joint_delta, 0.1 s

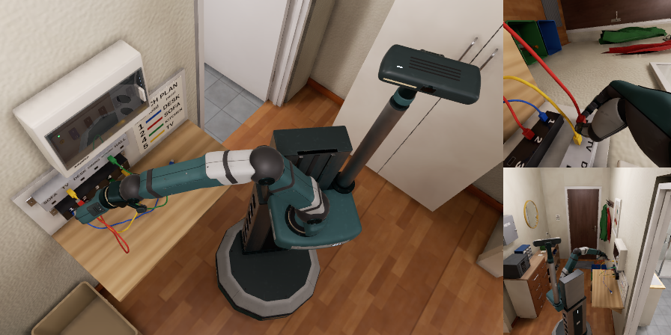R joints 94 28 86 11 -59, -4 -702 264, -54 -44 -72, 64 -77 -1, 5, tips 15 32 124, 16 58 125, 6 45 63. Torso joints 614. Base. Camera 495 -382 1373, -46 16 -87, 14 98 11

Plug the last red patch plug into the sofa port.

R493560418522502495t502511497i502489496m500500501 B500500500
